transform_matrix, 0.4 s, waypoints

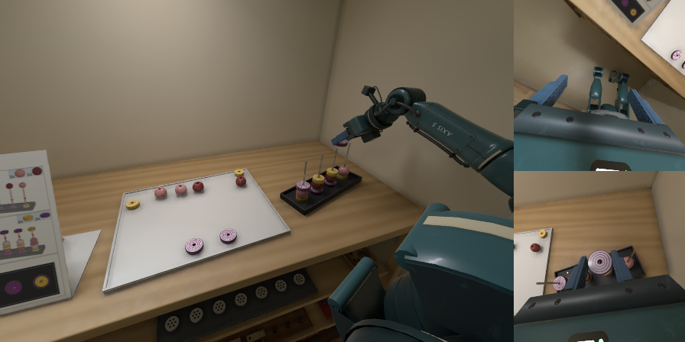R 400 -676 184, 70 -15 -70, -20 -98 0, 42. L 375 181 323, 0 0 -100, 0 -100 0, 110. Base. Head -41 31. Camera 97 -59 446, 65 -56 -51, -66 -76 0
right matrix: 0.688 -0.203 0.697 0.400 -0.142 -0.979 -0.145 -0.676 0.711 0.001 -0.703 0.184; gripper: 0.042
left matrix: 1.000 0.002 0.000 0.375 0.002 -1.000 0.000 0.181 0.000 0.000 -1.000 0.323; gripper: 0.110
base: 0.000 0.000 0.000
head: -0.715 0.540

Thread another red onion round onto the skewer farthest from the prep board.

right matrix: 0.690 -0.213 0.691 0.363 -0.145 -0.977 -0.156 -0.742 0.709 0.008 -0.705 0.178; gripper: 0.034
head: -0.714 0.540
